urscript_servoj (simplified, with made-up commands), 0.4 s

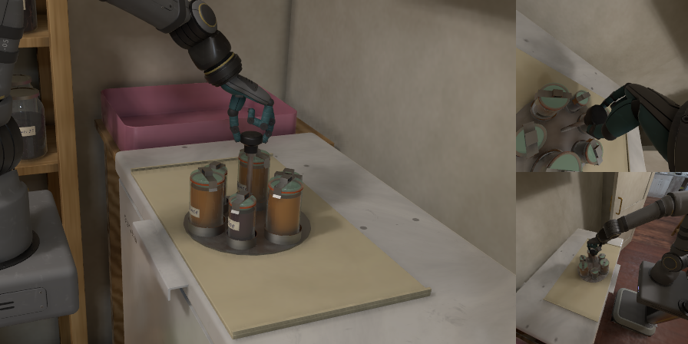R joints -135 -10 -117 113 -48 41 67, 499 58 177, -2 1 -100, 94 -35 -2, 20, tips 12 17 104, 13 63 105, 5 37 53. Torso joints 553. Base. Camera 71 -927 562, 38 84 -39, 92 -39 5
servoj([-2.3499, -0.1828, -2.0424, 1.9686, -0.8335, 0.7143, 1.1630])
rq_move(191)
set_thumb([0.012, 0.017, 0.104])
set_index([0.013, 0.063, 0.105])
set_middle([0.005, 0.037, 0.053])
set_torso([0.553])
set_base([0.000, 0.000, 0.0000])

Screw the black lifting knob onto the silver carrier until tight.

servoj([-2.7101, -0.5816, -2.0780, 1.6253, -1.1185, 1.5414, 2.0751])
rq_move(238)
set_thumb([0.014, 0.032, 0.102])
set_index([0.014, 0.047, 0.101])
set_base([0.000, 0.000, 0.0005])
